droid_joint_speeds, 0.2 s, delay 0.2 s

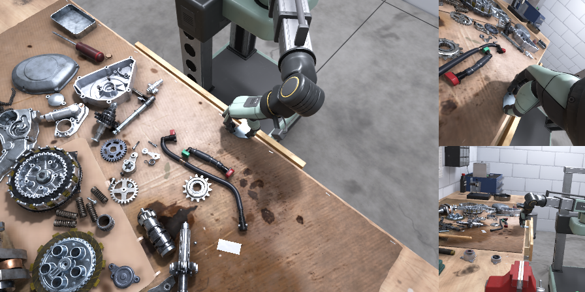R joints 52 98 106 109 -36 -110 104, 317 -525 817, 0 0 -100, -97 -25 0, 34, tips 14 23 125, 24 70 125, 6 73 126, -10 43 57. Torso joints 423. Camera 541 -900 1535, -29 37 -88, 75 66 3

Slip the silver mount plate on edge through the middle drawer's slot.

[0.00, 0.00, 0.000, 0.000, 0.00, 0.00, 0.00, 0.48, -0.003, -0.030, -0.001, 0.000, 0.021, 0.000, 0.000, 0.015, 0.000, 0.000, -0.005, 0.017, 0.000]
